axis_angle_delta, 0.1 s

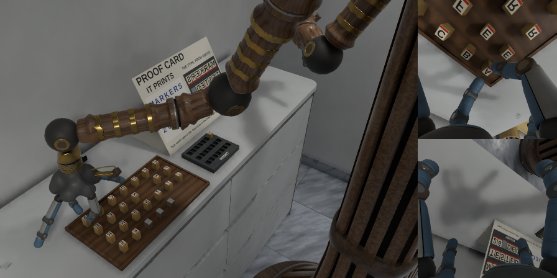R 569 -350 1122, 0 0 -100, 0 100 0, 195, tips 0 -110 179, 109 0 179, 0 109 179, -109 0 179. L 497 583 953, 0 0 -100, -98 -20 0, 26, tips 0 23 179, 146 0 157, 0 -23 179, -146 0 157. Camera -300 833 1826, 58 -53 -62, -67 -74 1

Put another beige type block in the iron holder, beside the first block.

right position: 0.0 0.0 0.0
left position: -0.1 0.0 -1.2; gripper: 2.5; thumb: 0.0 0.0 0.0; index: 0.0 0.0 0.0; middle: 0.0 0.0 0.0; ring: 0.0 0.0 0.0
